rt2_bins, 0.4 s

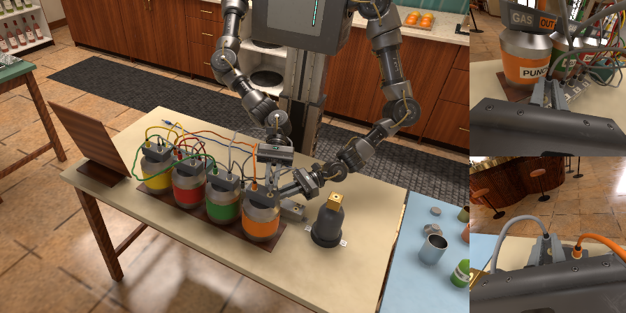R 669 183 234, 86 30 -41, 33 -95 0, 15. L 558 177 88, 73 -65 -22, -67 -74 0, 14. Base. Camera 1361 451 935, -67 -38 -63, -50 87 0

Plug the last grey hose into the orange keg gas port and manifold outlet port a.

0 129 128 129 128 128 128 254 124 131 123 134 136 128 254 128 128 128
